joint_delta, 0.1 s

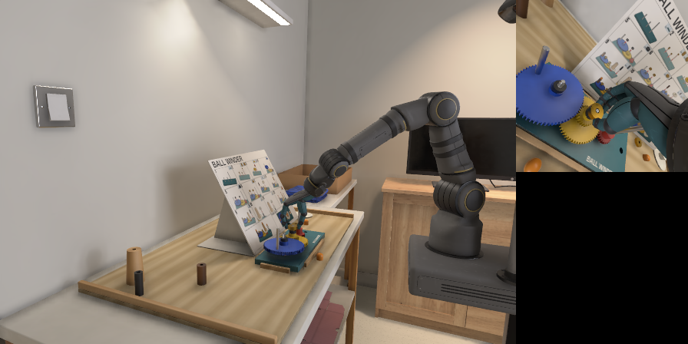R joints -38 14 -10 111 -36 29 62, 490 185 87, -1 0 -100, 100 -8 -1, 17, tips 8 28 103, 20 60 105, 5 55 104. Torso joints 439. Base. Camera 210 1097 391, 39 -91 -15, -92 -40 1

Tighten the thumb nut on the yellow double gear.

R427548462438463639720483t508514496i499493498m500495498 B500500500
